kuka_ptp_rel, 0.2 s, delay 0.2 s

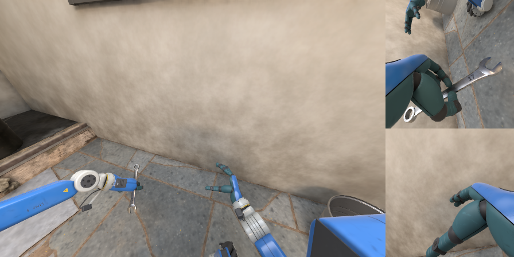R joints -26 18 -12 123 -11 -1 97, 468 -170 375, 67 73 -14, 74 -62 26, 96, tips 15 -12 123, 21 106 124, 4 106 125. L joints 40 71 -62 106 -80 33 102, 523 200 294, 42 -4 -91, 9 100 0, 5, tips 17 -31 106, 19 -58 109, 6 -45 63. Torso joints 76. Base. Head -10 35. Camera 137 -15 884, 81 -14 -57, -18 -98 0

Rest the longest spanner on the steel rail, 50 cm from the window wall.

L: PTP_REL {A1 -0.04, A2 -0.02, A3 0.02, A4 -0.05, A5 0.08, A6 0.00, A7 -0.10}
L: GRIP(0.0)
SET_base({forward 45.0, left 7.5, turn_left 3.16})
